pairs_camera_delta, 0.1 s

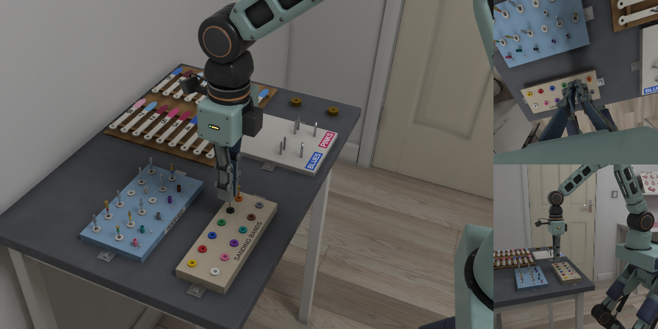R -32 39 952, -3 79 61, 42 -55 72, 4. Base. Camera 686, 2 -79 -61

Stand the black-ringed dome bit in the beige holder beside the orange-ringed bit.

position x=+0 y=+8 z=+6 grip=-4
